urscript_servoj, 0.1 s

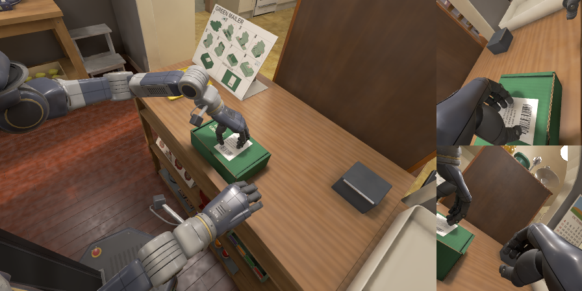R joints 38 -4 -43 131 9 -46 -10, 489 -128 1001, 69 15 -71, 69 14 71, 17, tips 15 30 124, 21 63 125, 4 63 125, -12 64 121, -28 65 109. L joints 32 68 -68 89 58 -71 11, 567 66 959, 4 -2 -100, -80 60 -5, 41, tips 14 -19 124, 21 -75 125, 4 -75 125, -12 -75 122, -27 -77 109. Torso joints 547. Base. Camera 296 -289 1485, 34 53 -77, 89 -46 7
servoj([0.6596, -0.0709, -0.7443, 2.2796, 0.1559, -0.8090, -0.1682]) # right
rq_move(209) # right
set_thumb([0.015, 0.030, 0.124]) # right
set_index([0.021, 0.063, 0.125]) # right
set_middle([0.004, 0.063, 0.125]) # right
set_ring([-0.012, 0.064, 0.121]) # right
set_little([-0.028, 0.065, 0.109]) # right
servoj([0.5565, 1.1909, -1.1797, 1.5565, 1.0128, -1.2454, 0.2005]) # left
rq_move(147) # left
set_thumb([0.014, -0.019, 0.124]) # left
set_index([0.021, -0.075, 0.125]) # left
set_middle([0.004, -0.075, 0.125]) # left
set_ring([-0.012, -0.075, 0.122]) # left
set_little([-0.027, -0.077, 0.109]) # left
set_torso([0.547])
set_base([0.000, 0.000, 0.0000])

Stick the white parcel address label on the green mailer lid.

servoj([0.6597, -0.0718, -0.7440, 2.2776, 0.1566, -0.8066, -0.1697]) # right
rq_move(208) # right
set_thumb([0.014, 0.030, 0.124]) # right
set_ring([-0.012, 0.063, 0.121]) # right
servoj([0.5658, 1.1766, -1.2050, 1.5660, 1.0031, -1.2278, 0.2086]) # left
set_thumb([0.015, -0.019, 0.124]) # left
set_little([-0.027, -0.078, 0.109]) # left
set_base([0.000, 0.000, -0.0001])
